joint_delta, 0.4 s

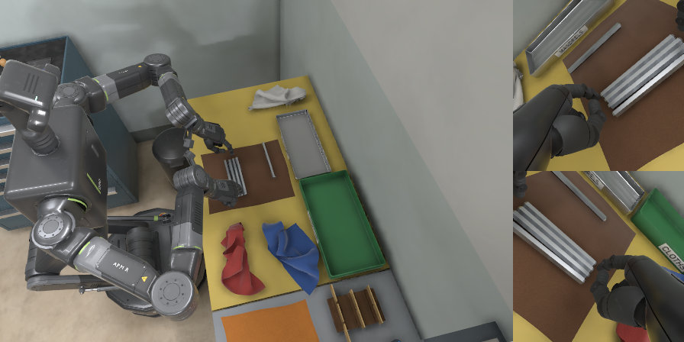R joints 92 42 -90 123 -121 82 -104, 439 -111 52, -17 -2 -98, 98 11 -17, 0, tips 33 78 95, 29 110 121, 5 40 64, -10 37 59, -22 37 55. L joints 77 36 -73 121 52 -96 73, 439 91 53, -17 1 -99, -98 6 17, 0, tips 32 -78 95, 29 -110 121, 5 -40 64, -10 -38 58, -22 -38 55. Torso joints 215. Base. Camera 488 -621 1037, 7 51 -86, 97 -23 -6

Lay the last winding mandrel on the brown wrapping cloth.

R503515501513497500497500t500501500i500500500m500500500r500500500l500500500 L509484503460493511481500t500500500i500500500m500500501r500500500l500500500 B500500500
